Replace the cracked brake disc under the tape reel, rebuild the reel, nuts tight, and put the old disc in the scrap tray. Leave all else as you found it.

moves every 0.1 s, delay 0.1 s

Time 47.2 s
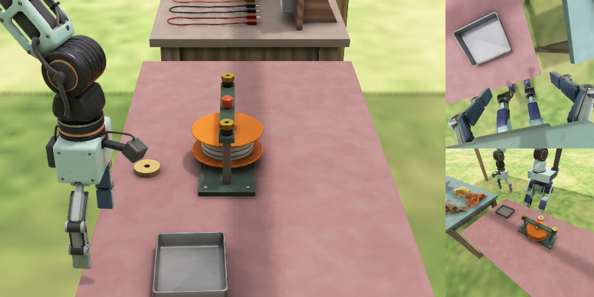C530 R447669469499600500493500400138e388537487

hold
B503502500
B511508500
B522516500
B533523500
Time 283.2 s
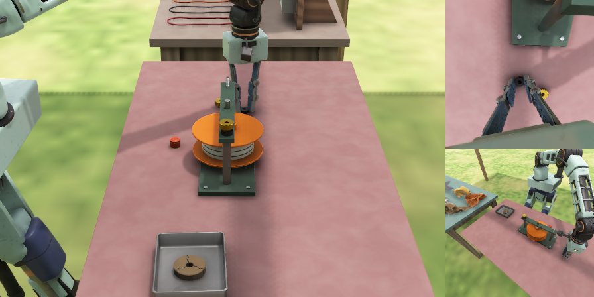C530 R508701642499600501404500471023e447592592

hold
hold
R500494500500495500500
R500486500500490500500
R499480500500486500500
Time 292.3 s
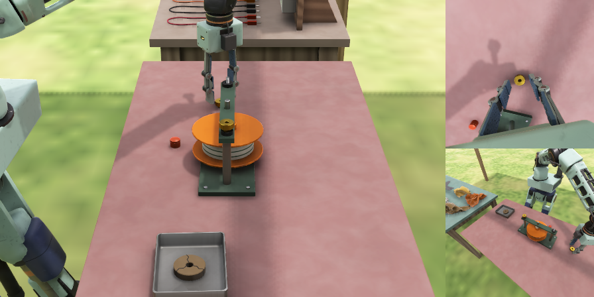C530 R493697650500600499585500553049e453587583

R500507500
hold
hold
R500499500500500500460
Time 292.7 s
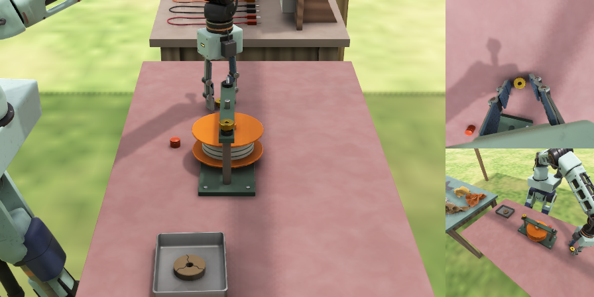C530 R493701650500600500585500553049e453589583

R500500500500500500460
R500500500500500500460
R500500500500500500462
hold
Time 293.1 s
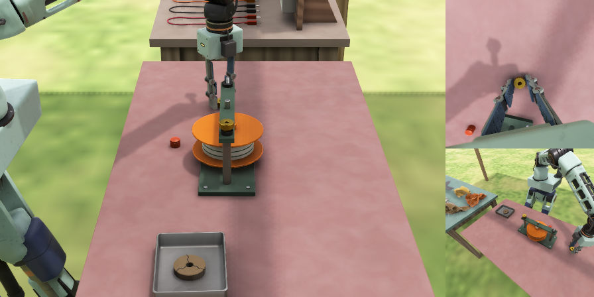C530 R493700650501600500585500553026e453589583

hold
hold
hold
hold
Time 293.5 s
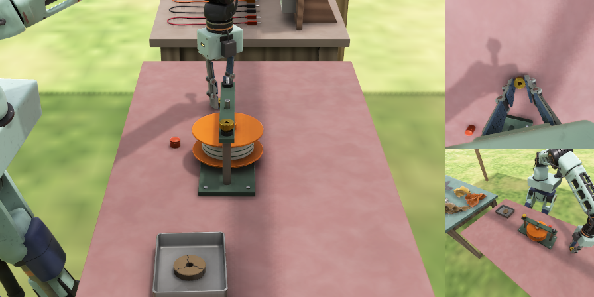C530 R493700650501600500585500553026e453589583

hold
R500493500500496500500
R500486500500491500500
R500479499500486500500
R500477499500483500500
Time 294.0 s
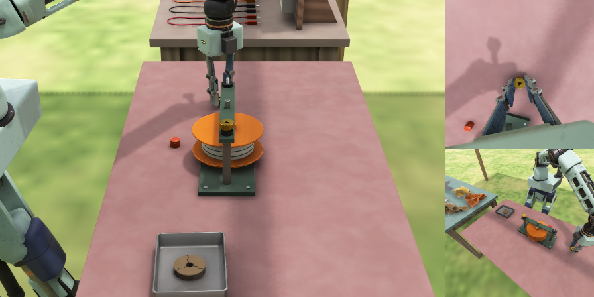C530 R494697650501600500581500558025e453587583

R501475498499482500500
R500475498499482500500
R500475498500482500500
R500476497500482500500
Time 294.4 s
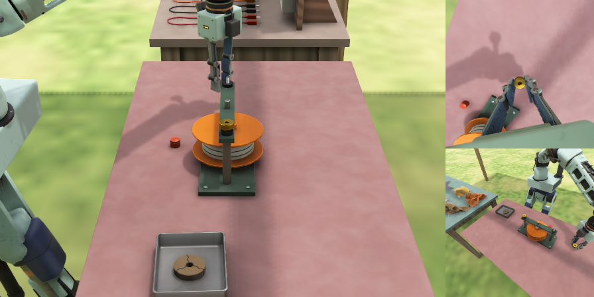C530 R494687649501600499563500578025e453581580

R501476495500481500500
R500476494500481500500
R501476492500482500500
R500476491500482500500
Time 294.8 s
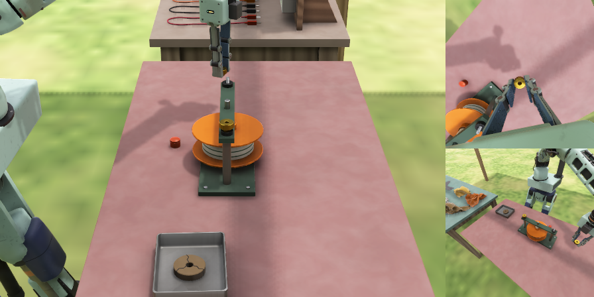C530 R494677647501600500539500592025e453575575

R501478489500481500500
R501479488499481500500
R502480486499482501500
R502482484500482501500
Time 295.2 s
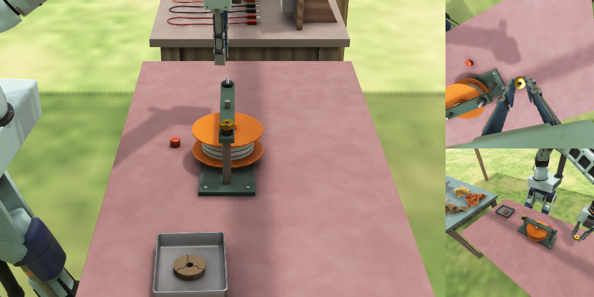C530 R494667643501600500511500599025e453569569

R502484481500482500500
R502486480500482500500
R501489478500481500500
R502492477500482500500
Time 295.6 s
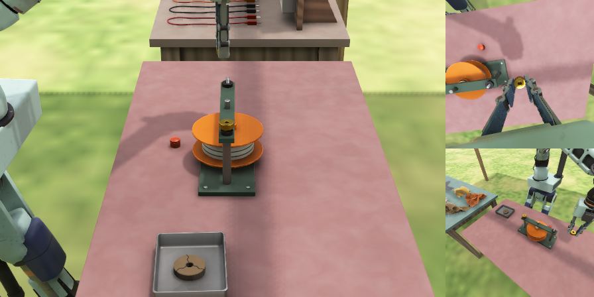C530 R495659635501600501484500599025e454564561

R503494476499482500500e503494477
R503496476499482500500
R503499476500482501500
R502501476500482501500
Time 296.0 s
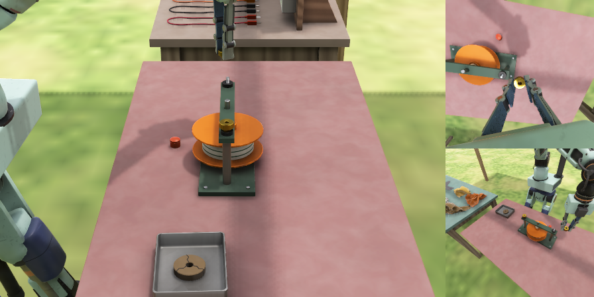C530 R497657625501600500457500590025e455560551

R502505477500486500500
R502508479500490500500
R502511485499494500500
R501511494
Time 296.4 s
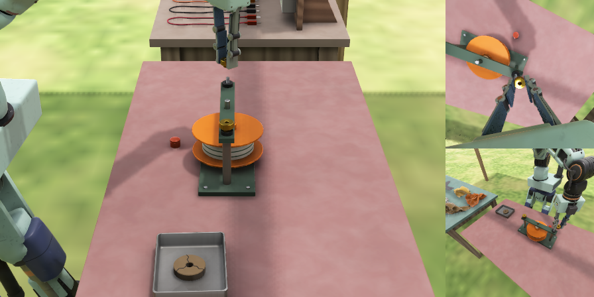C530 R498659615500600501438500579025e456559543

R500507499
R500502499500500500500
R500500499
hold
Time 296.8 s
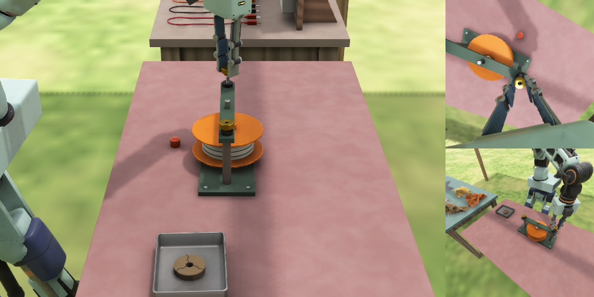C530 R498662613500600500437500577025e456560542

hold
R501501500
R501503500
R501505500
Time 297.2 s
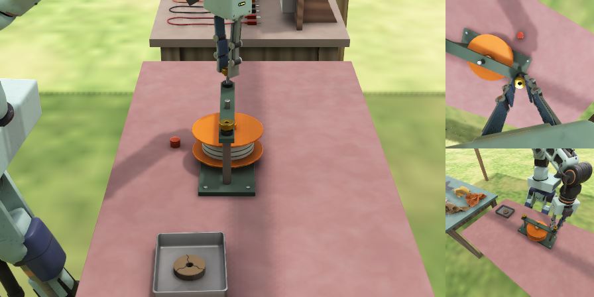C530 R498662613500600500437500577025e456560542

R500506500
R500507500
R501506501
R501504501
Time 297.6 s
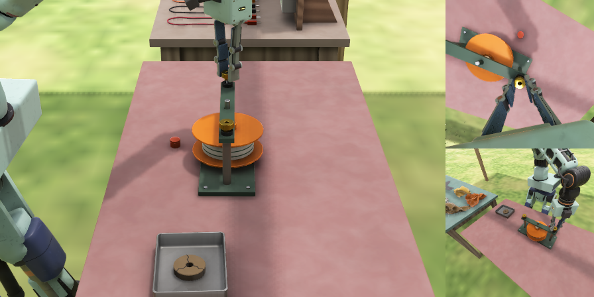C530 R498665613500600500437500577025e457561542

R501501500
hold
hold
R501501500
R501502500
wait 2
R501502500500517499500
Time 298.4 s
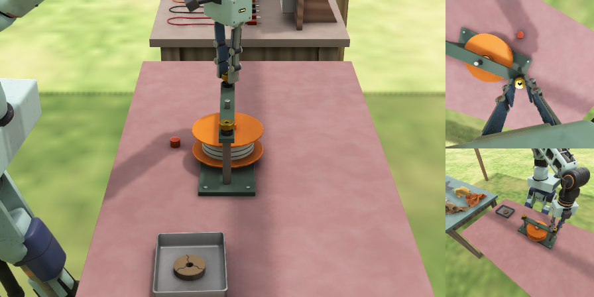C530 R498665613500600500437500577025e458562543

R501502500500535499500
R501502500500546499500
R501502500500551499500
R501502501500553499500
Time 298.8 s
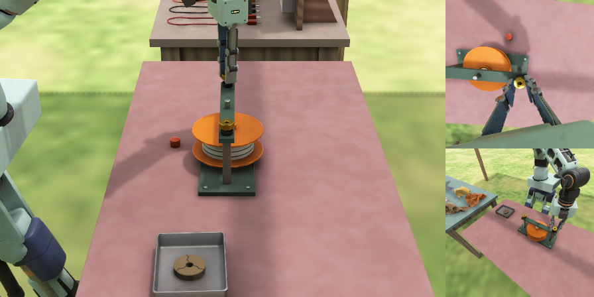C530 R498665613500600500474500597025e455559545

R501502501500553500500
R501502501500553500500
R501502501500552500500
R501501501500552500500
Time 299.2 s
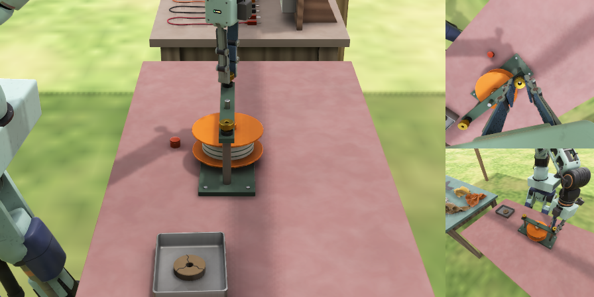C530 R498665613500600500550500586025e451555550

R501501501500553500500
R501501501500553500500
R501501501500552500500
R501501501500552500500
